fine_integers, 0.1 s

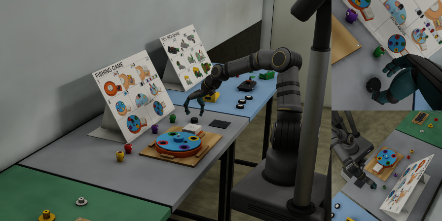R 521 -151 43, 0 0 -100, 99 17 0, 45, tips 13 11 104, 20 68 106, 5 68 105. Base. Camera -413 1419 761, 53 -77 -36, -82 -57 0
52136,-15089,4302,20244,24010,-40,4484,1265,1055,10438,1995,6821,10562,505,6778,10507,0,0,0

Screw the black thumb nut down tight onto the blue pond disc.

52160,-14975,3240,20261,23997,-31,4490,1290,1066,10414,1994,6765,10515,504,6765,10555,-16,-9,0
